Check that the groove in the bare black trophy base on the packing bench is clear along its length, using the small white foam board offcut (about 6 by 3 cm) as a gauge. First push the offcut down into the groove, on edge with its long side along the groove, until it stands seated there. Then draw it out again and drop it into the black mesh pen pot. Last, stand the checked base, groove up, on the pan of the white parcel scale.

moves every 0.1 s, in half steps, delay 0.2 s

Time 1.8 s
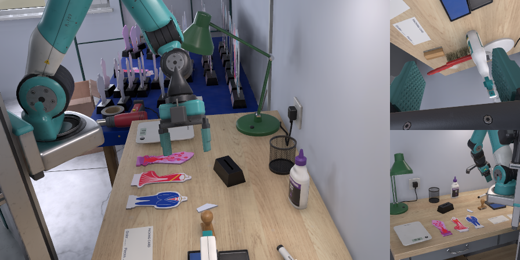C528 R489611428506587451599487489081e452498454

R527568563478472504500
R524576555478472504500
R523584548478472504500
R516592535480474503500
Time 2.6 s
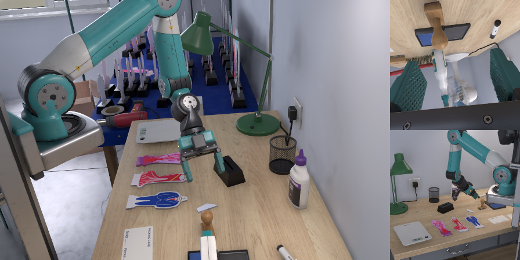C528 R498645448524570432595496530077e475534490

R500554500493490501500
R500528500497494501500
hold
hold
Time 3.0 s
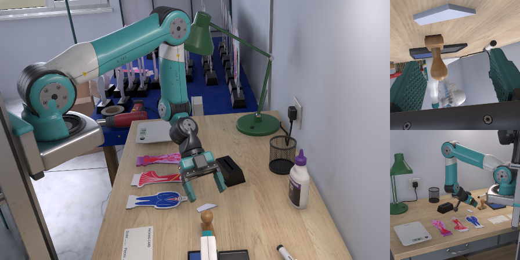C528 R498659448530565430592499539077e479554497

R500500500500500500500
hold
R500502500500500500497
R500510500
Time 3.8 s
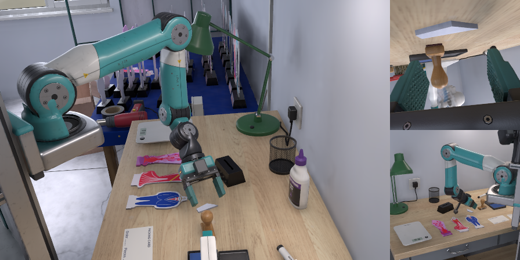C528 R498663447530564430592500540070e480558498

R500520500
R500510500
hold
hold
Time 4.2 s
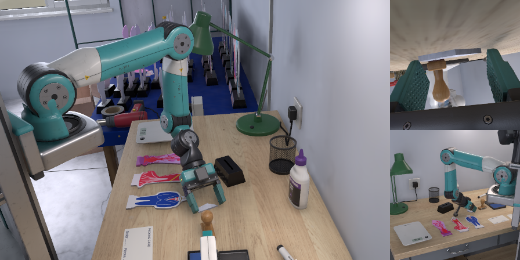C528 R498668447530564430592500540070e481564498

R500500500500500500496
hold
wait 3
R500500500500500500496
hold
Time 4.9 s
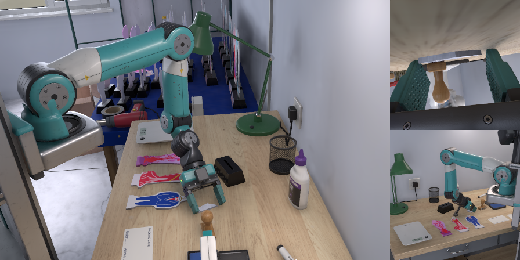C528 R498668447530564430592500540066e481565498

R500500500500500500496
hold
R500500500500500500496
hold
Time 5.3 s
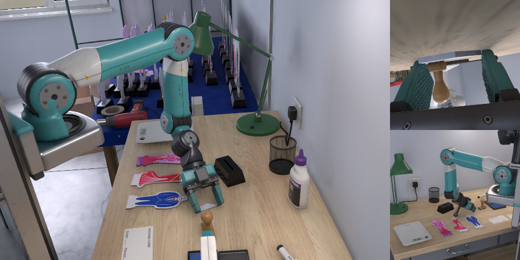C528 R498668447530564430592500540060e481565498

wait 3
R499484502
R501470503504502500500
R503466508513506500500
R507472513525510499500
R509478518533512501500
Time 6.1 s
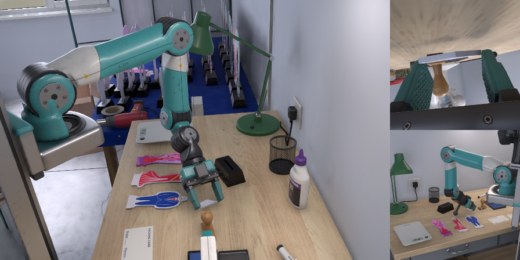C528 R498664448530566431592499539059e480561498

R510482521535514502500
R511482523538514501500
R509482522538514501500
R510482521536514500500
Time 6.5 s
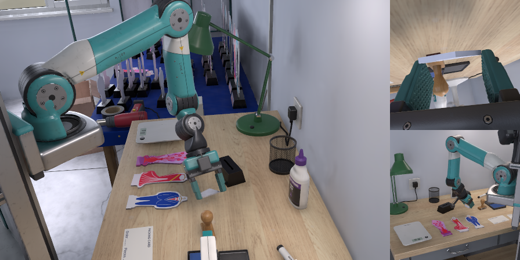C528 R500660452524580446595491529059e482547490

R512482522536514500500
R512484522536514500500
R512486524538514501500
R512490524538514501500
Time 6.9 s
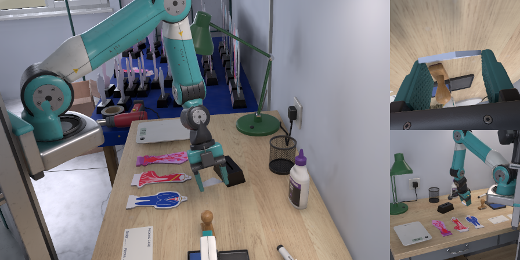C528 R502656456519592466598485516059e482535478

R512492524538512501500
R512494524536512500500
R512496524536514500500
R514498525538514501500
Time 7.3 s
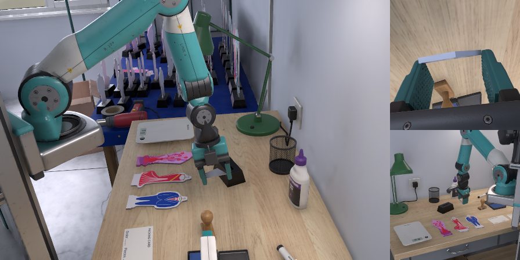C528 R505654462517598490599483502059e482529467

R514500525538514501500
R513504527536514500500
R513506527536514500500
R514508525536512500500
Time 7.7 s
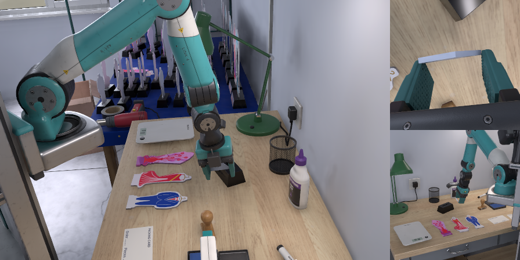C528 R508654467516598515598485488059e484528457

R514508525538512501500
R514508525538514501500
R516506526536514500500
R514506525536514500500
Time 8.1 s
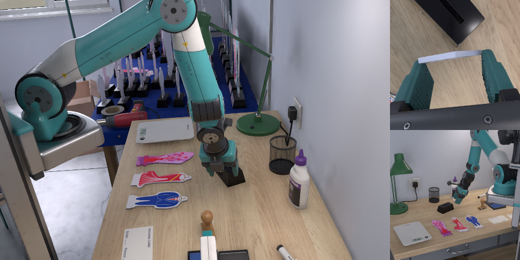C528 R511655472518591537596491475059e487534448

R513506522533512501500
R510504516524510501500
R505502512516506499500
R502500505
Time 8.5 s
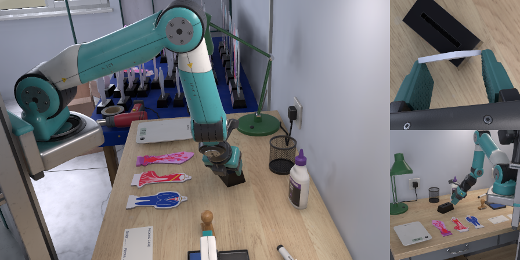C528 R514657477522580556594499465059e491542440

hold
R500500500500500500500
hold
R500502500
R500510500
R501520498
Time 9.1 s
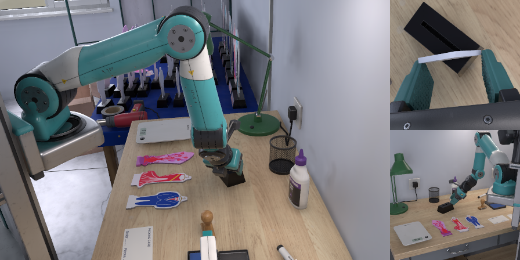C528 R515657478524577560593500463059e492545438

R501528498
R498530499
R500526500
R500518500500500500517
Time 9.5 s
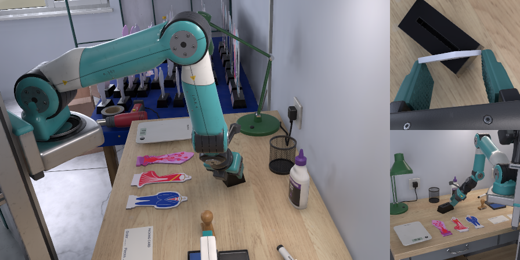C528 R515660478524577560593500463059e493549437

R500508500
hold
hold
hold
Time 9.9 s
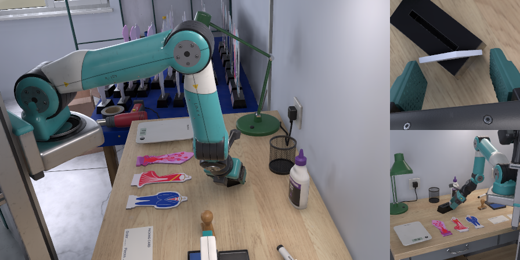C528 R515664478524577560593500463076e494553437

hold
R500484500
R500468500499504502503
R500464500497512505500
R504470502496522512500
R503478504495530515500
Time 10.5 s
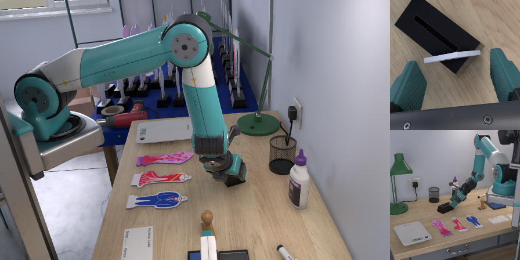C528 R515660478524577559592501461079e493549438

R503484504493534514496
R501490503493534514500
R502492501494532517496
R504490502494532517500
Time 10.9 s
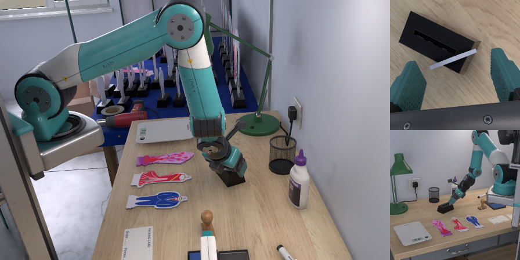C528 R515656479528582550581507442075e491541443

R504490502492534516500
R502490501493534514500
R499492502492534516496
R499492502492534516500
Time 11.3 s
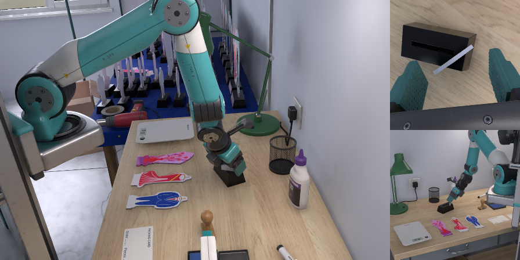C528 R516654479529588538563513424074e488536451

R501492503494534517500
R501492503494534517500
R501496503492534516496
R501498503493534514500
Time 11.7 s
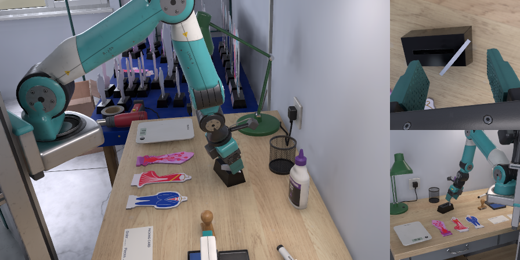C528 R516652479526593527541515410070e485531458

R501498503493534514496
R499500502494534517500
R499502502494534517496
R499504502494534517500
